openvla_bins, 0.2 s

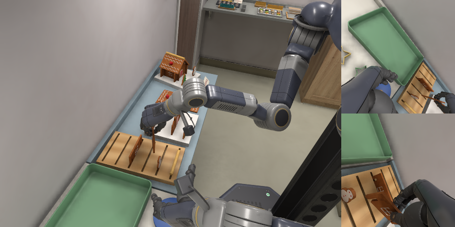R -63 62 848, -11 48 87, -98 7 -16, 1, tips 16 38 125, 24 55 126, 7 54 126, -10 43 56, -22 42 51. L 7 167 566, -6 -34 94, 72 -67 -19, 96, tips 15 12 123, 21 -106 124, 4 -106 125, -13 -107 122, -28 -104 102. Base. Camera 722, 5 -75 -66

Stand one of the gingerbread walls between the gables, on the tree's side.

132 115 133 131 107 109 0 128 128 128 128 128 128 128 128 128 128 128 128 128 128 128 128 128 128 128 128 128 255 128 128 128 128 128 128 128 128 128 128 128 128 128 128 128 128 128 128
